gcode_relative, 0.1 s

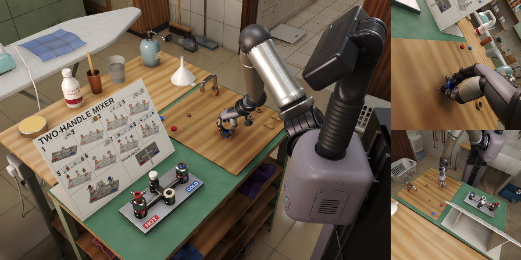R 281 -444 37, -1 0 -100, 96 -27 -1, 17, tips 13 23 104, 20 53 105, 5 53 105, -8 34 50. Base. Camera 302 625 1000, 7 -74 -67, -100 -9 -1

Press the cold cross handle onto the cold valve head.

G91 G1 X0.1 Y0.1 Z6.8 A0.0 B0.0 C0.0 S2.7
